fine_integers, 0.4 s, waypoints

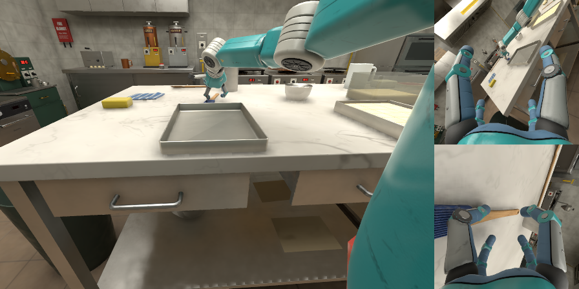R 668 -657 44, 53 -56 -64, -12 -79 60, 69, tips 0 -44 123, 38 0 123, 0 39 123, -38 0 123. L 403 127 226, 13 -99 -7, -99 -13 -2, 126, tips 0 73 123, 73 0 123, 0 -73 123, -73 0 123. Camera 137 -69 184, 59 -67 -45, -75 -66 0
66824,-65672,4352,23770,913,7356,6906,0,-4366,12333,3841,0,12311,0,3880,12350,-3843,0,12341,40257,12689,22647,13545,-12052,12817,12610,0,7274,12311,7282,0,12307,0,-7281,12307,-7281,0,12307

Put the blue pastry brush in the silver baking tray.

66922,-65863,4236,23640,486,7352,6429,0,-3904,12351,3852,0,12304,0,3891,12343,-3860,0,12292,40269,12683,22631,13542,-12054,12820,12610,0,7274,12311,7282,0,12307,0,-7281,12307,-7281,0,12307
